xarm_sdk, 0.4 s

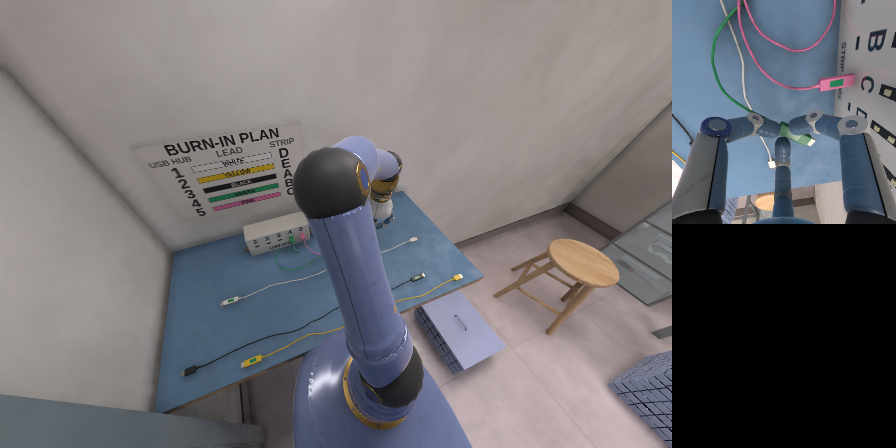R 441 -183 857, 6 -1 -100, 77 -64 6, 13, tips 0 -13 131, 14 6 132, -14 6 132. Base. Camera 14 122 1419, 64 -25 -73, -37 -93 0
arm.set_servo_cartesian([440.7, -182.5, 856.7, 176.8, -1.6, 50.5])
arm.set_gripper_position(80)
arm.move_thumb(0.0, -13.1, 130.7)
arm.move_index(14.3, 6.3, 132.3)
arm.move_middle(-14.1, 6.4, 132.3)
base.move(0.0, 0.0, 0.0)

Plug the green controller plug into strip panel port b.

arm.set_servo_cartesian([446.5, -145.3, 855.8, 175.9, -0.7, 68.2])
arm.set_gripper_position(0)
arm.move_thumb(0.0, -11.9, 129.3)
arm.move_index(6.4, 5.1, 128.2)
arm.move_middle(-7.2, 4.0, 128.1)
